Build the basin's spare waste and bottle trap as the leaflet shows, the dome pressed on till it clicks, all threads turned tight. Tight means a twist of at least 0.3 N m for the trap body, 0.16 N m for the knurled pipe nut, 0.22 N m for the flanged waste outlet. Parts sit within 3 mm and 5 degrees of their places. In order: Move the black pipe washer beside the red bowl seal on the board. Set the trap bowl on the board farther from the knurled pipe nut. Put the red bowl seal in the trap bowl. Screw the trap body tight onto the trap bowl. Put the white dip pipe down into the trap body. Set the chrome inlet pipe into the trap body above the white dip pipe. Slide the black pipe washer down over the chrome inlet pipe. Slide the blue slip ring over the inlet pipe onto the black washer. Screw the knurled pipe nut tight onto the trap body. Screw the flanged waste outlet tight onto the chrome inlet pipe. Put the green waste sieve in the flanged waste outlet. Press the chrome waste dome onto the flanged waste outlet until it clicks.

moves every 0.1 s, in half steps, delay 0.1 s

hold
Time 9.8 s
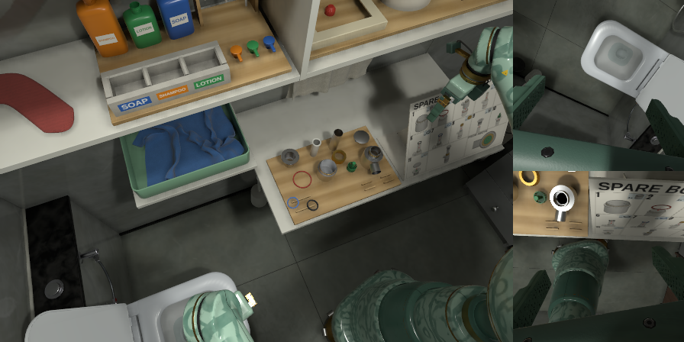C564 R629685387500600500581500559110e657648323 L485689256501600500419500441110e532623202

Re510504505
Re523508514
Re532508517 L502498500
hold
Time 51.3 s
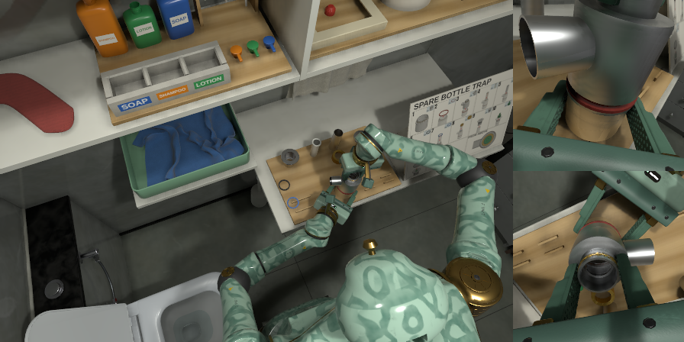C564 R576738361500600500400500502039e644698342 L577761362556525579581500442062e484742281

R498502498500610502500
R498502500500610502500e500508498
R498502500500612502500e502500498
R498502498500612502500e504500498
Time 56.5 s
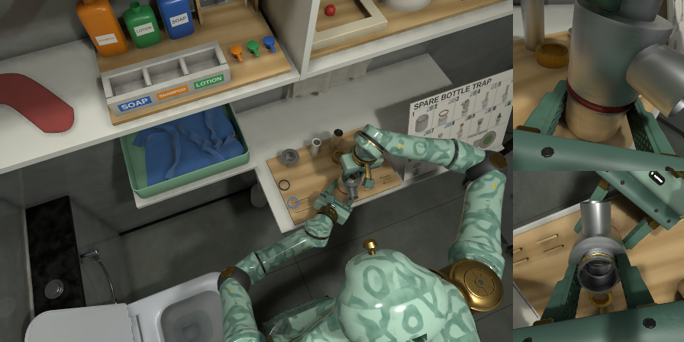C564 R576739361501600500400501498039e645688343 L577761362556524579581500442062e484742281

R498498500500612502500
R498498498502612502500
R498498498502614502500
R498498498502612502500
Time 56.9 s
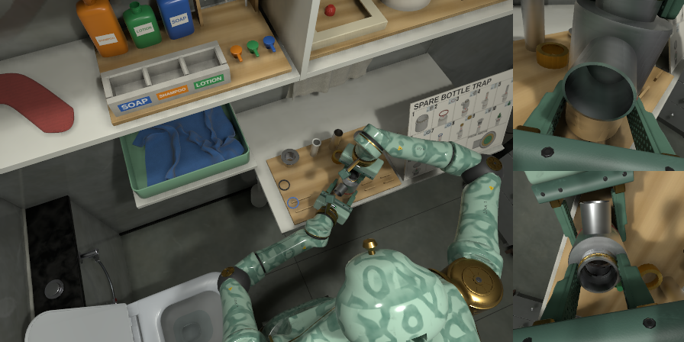C564 R576739361501600500432501573039e645693342 L577761362556524579581500442062e484742281

R498500500502612502500
R498500500502612502500
R498500500502612502500
R498500500502604502500
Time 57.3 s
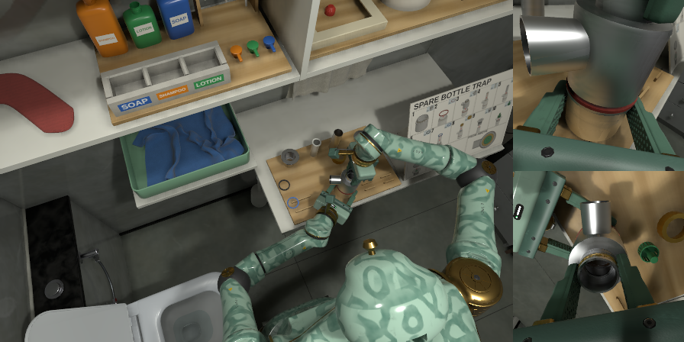C564 R576739361500600500508500600039e644698342 L577761362556524579582500442062e484742281

R500500500502566502500
R500500500502524502500
hold
hold
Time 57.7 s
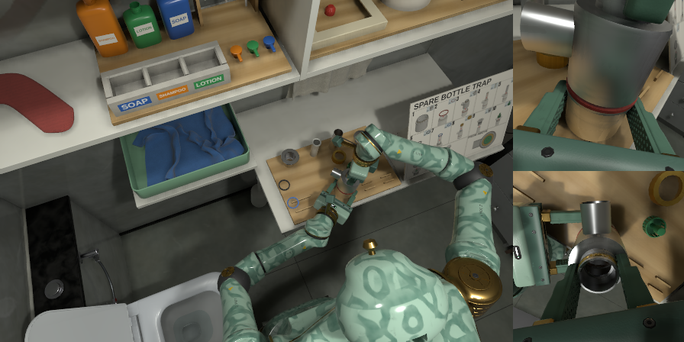C564 R576739361500600500537500593039e644700342 L577761362556525579582500442062e484742281

R498498500502454500510
R498498500502408500500
R498498500502388500500
R500500498500388500500
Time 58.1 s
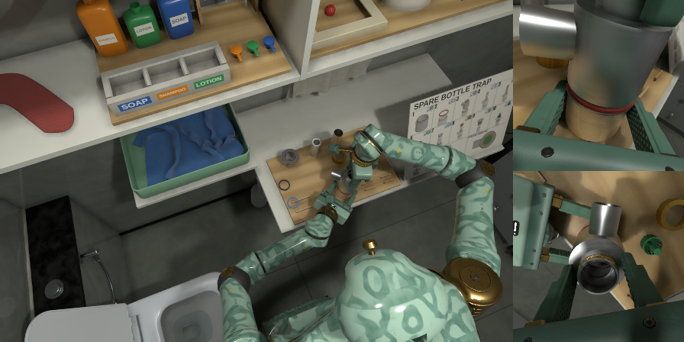C564 R575739361500600500484500599049e644697342 L577761362556525579581500442062e484742282

R502500498500388500500
R502498498500388500500
R500498498500388500500
R500498498500388500500
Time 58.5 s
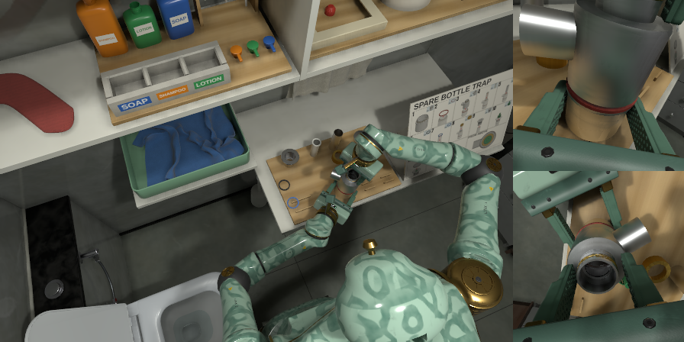C564 R576739361500600500416500555049e645692342 L577761362556525579581500442062e484742282

R500498498500386500500
R500498500502386500500
R500498500502388500500
R502498498500388500500
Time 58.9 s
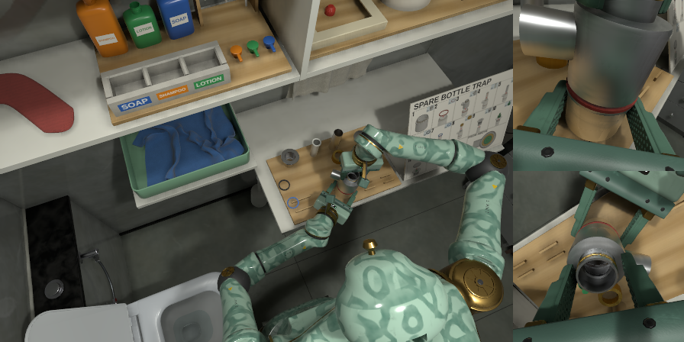C564 R576739361500600500403500474049e645687343 L577761362556525579581500442062e484742282

R502498498500388498500
R500498500502388498500
R498498500500388500500
R500500498500388500500
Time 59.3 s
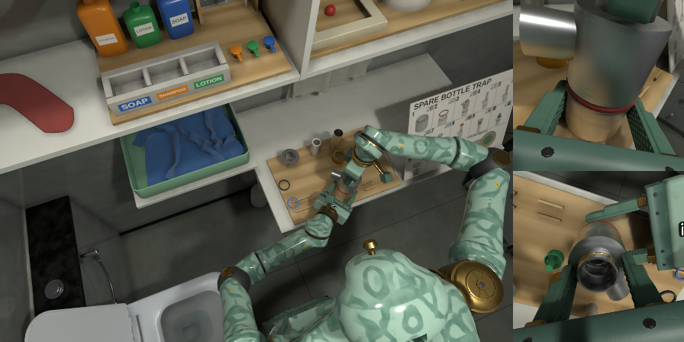C564 R576739361500600500454500411049e645683343 L577761362556525579581500442062e484742282

R502500498500388500500
R500498500500388500500
R500498500500388500500
R500498498500388500500
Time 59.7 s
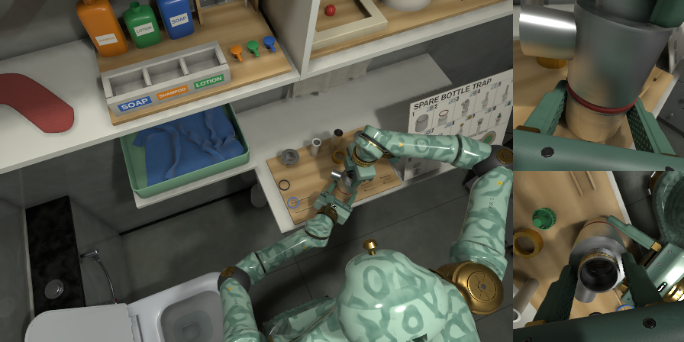C564 R576739361500600500535500406049e645679342 L577761362556525579581500442062e484742282

R500498498500388498500
R500498498500388498500
R500498500500388500500
R500500498500402500460
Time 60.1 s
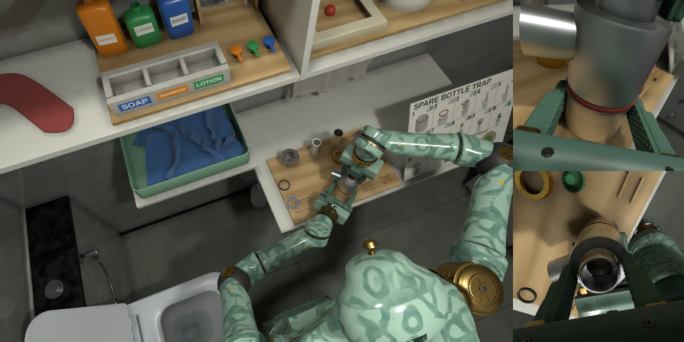C564 R576739361500600500593500462049e645676342 L577761362556525579581500442062e484742282

R500500500500480500460
R500498498500564500460
R500498500500606500490
R500498500500612500490
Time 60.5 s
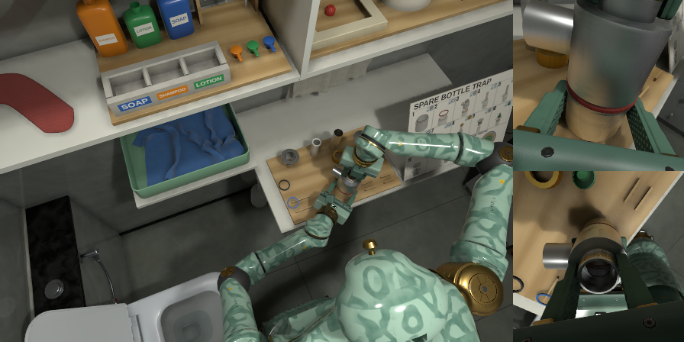C564 R576739361500600500581500441039e645677342 L577761362556525579581500442062e484742282

R500498498500612502490
R498498498500614502500
R498498498500614502500
R498498500500612502500
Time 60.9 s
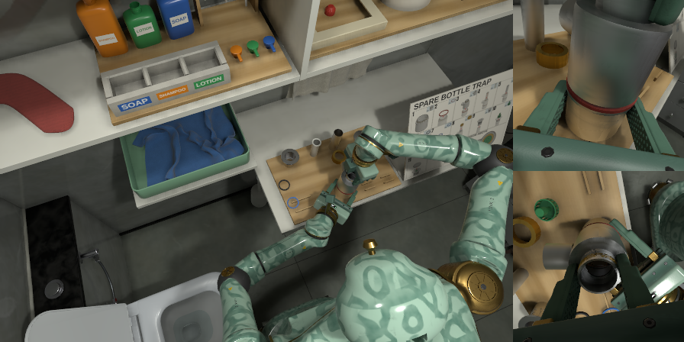C564 R576739361500600500511500401039e645681343 L577761362556524579581500442062e484742281

R500498500500612502500
R500498500500612502500
R500498498500612500500
R498498498500612500500
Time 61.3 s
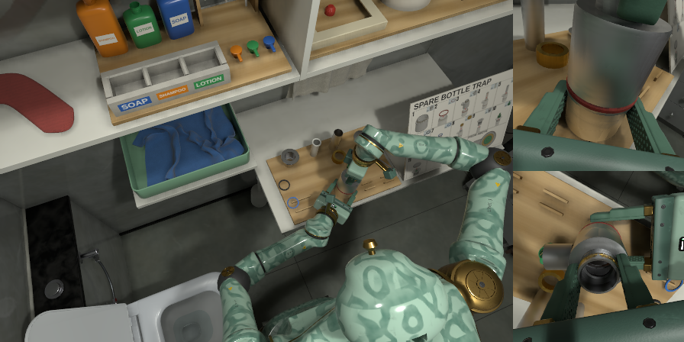C564 R576739361500600500434500425039e646684343 L577761362556525579581500442062e484742282

R498498498500612500500
R498498498500612502500
R498498498500612502500
R498498498500612502500
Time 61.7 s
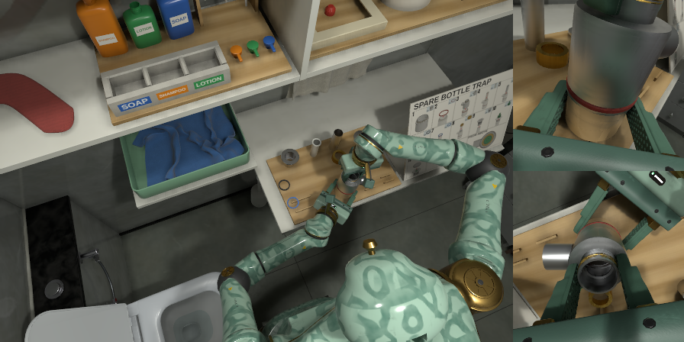C564 R576739361500600500400500498039e645689343 L577761362556525579581500442062e484742282

R498498500500612502500
R498498500500612502500e500514498
R498498500500612502500
R498498498500612502500
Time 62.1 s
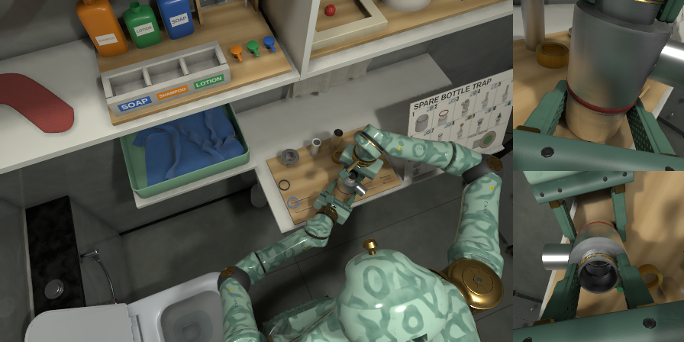C564 R576740361500600500431501573039e645692342 L577761362556525579581500442062e484742281

R498498498500612502500
R498498498502612502500
R498498498502612502500
R498498500500606502500
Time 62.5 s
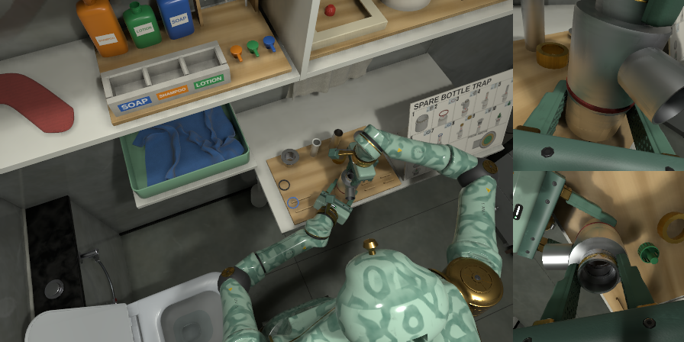C564 R576740361500600500508500600039e644697342 L577761362556524579582500442062e484742281

R500498500500568502500
hold
hold
hold
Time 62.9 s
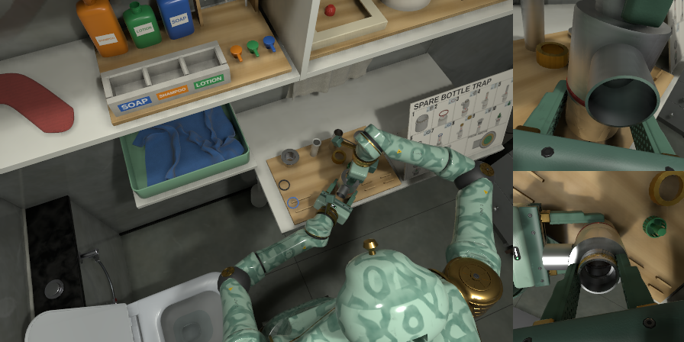C564 R576740361500600500537500593039e644699342 L577761362556525579582500442062e484742281

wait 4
R500496498502454502510
R500496498502408500500
R500498498500388500500
R500500500500388500500
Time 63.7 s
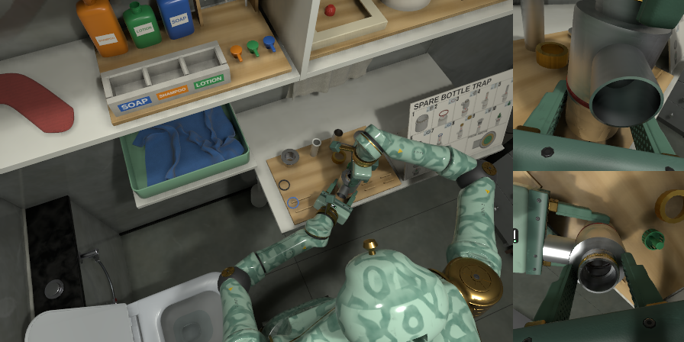C564 R576739361500600500494500600049e645696342 L577761362556525579581500442062e484742281

R500498500500388500500
R500498498502388500500
R500498498502388500500
R500498498500388500500
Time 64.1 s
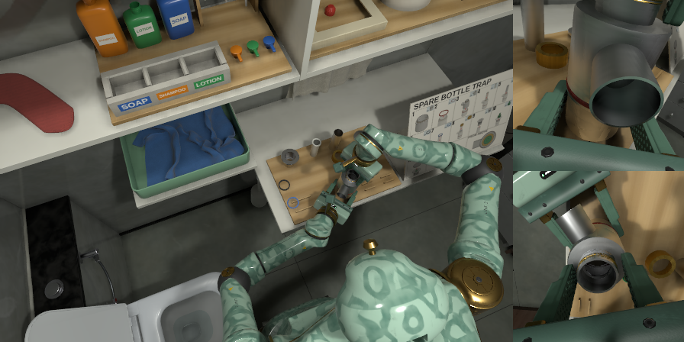C564 R576739361499600500422500563049e645691342 L577761362556525579581500442062e484742281

R500498500500388498500
R502500500500388498500
R502500498500388500500
R500498498500388500500
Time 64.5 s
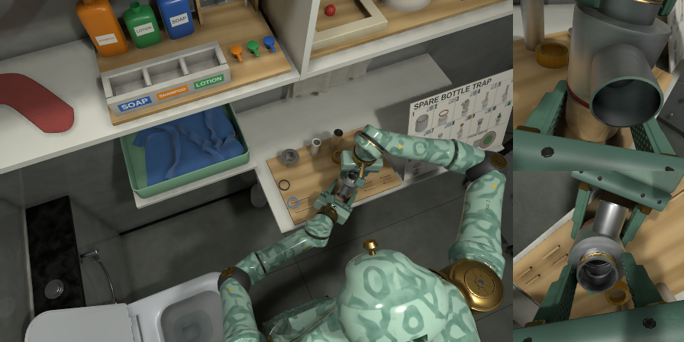C564 R576739361500600500401500485049e646686342 L577761362556525579581500442062e484742281

R500498498500388500500
R500498500500388500500
R500498500500388500500
R500498498502388500500
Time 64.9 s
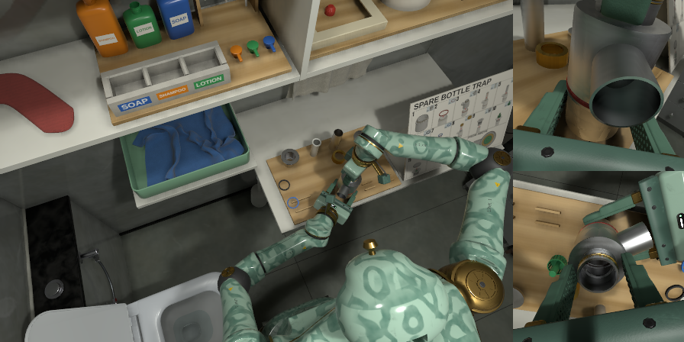C564 R576739361500600500445500417049e645682343 L577761362556525579581500442062e484742281

R500498498502386500500
R500498498500388500500
R500498500500388500500
R500500500500388498500
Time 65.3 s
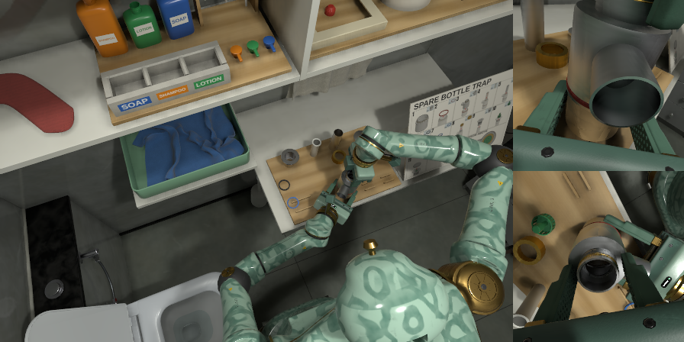C564 R576739361500600500524501403049e646679342 L577761362556525579581500442062e484742281

R500498500500388498500
R500498498500388500500
R500498498500388500500
R500498498500402500460
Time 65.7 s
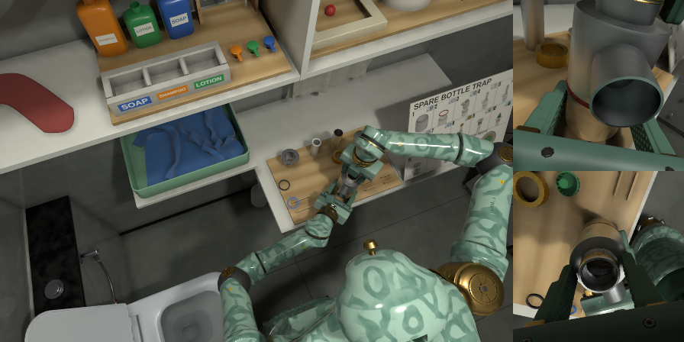C564 R576739361499600501588501453049e645675342 L577761362556525579581500442062e484742281

R500500500500478500460
R500500500500560500460
R500500500500600500490
R500500498500608500490
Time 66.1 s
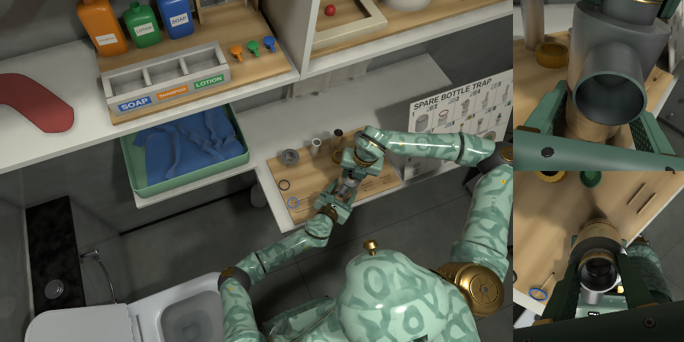C564 R576739361500600500588501452040e645676342 L577761362556525579581500442062e484742281

R500500498500610500490
R500500498500610502500
R500500498500608502500
R500500498500608502500
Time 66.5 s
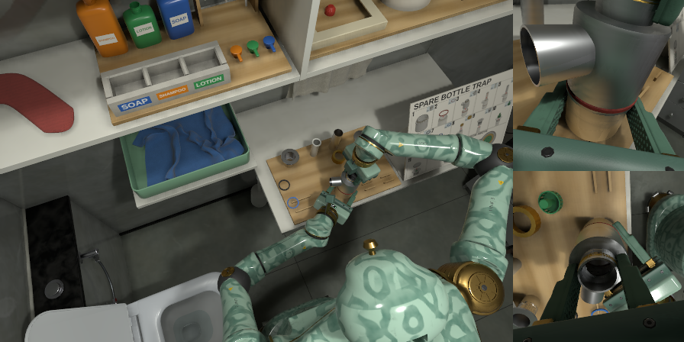C564 R576739361500600501526501403039e646680342 L577761362556525579581500442062e484742281

R500500500500608502500
R500500500500608502500
R498500498500608502500
R498500498500608502500
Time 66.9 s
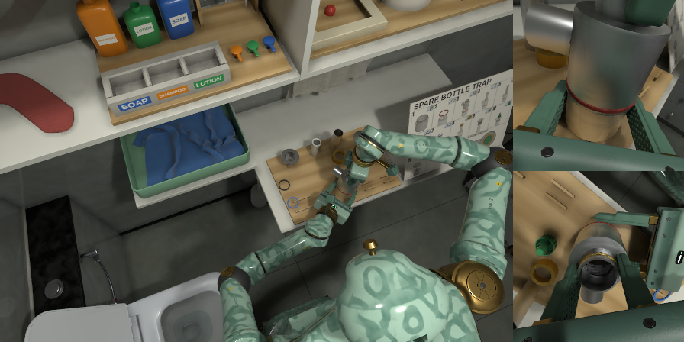C564 R576739361500600500449500414039e646683342 L577761362556525579581500442062e484742281

R498500498500606502500
R500500498500606502500
R498500498500608502500
R498500498500608502500
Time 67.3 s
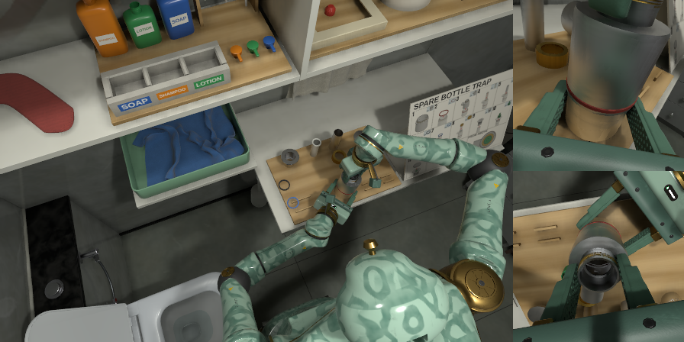C564 R576739361500600500403500477039e645687342 L577761362556525579581500442062e484742281

R498500498500608502500
R498500498500608502500
R498500498500608502500
R498500500500608504500
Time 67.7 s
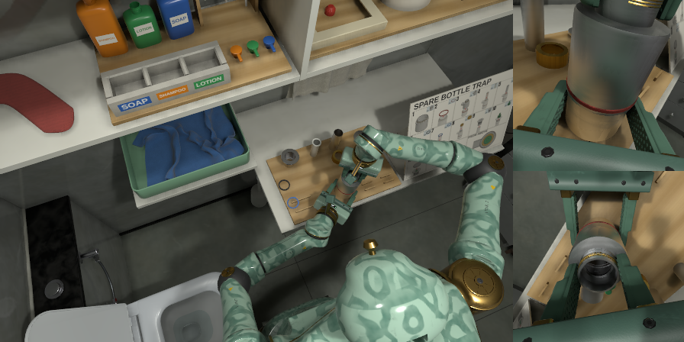C564 R576740361501600500416501554039e645692342 L577761362556524579581500442062e484742281

R498500500500608504500
R498500500500600502500
R498500498502564502500
hold
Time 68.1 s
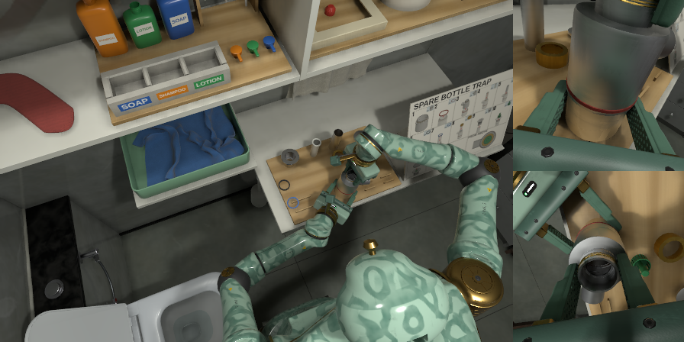C564 R576740361500600500473500596039e645696342 L577761362557525579581500441062e484742282

R500500500500506500500
hold
hold
R500500498502524500500
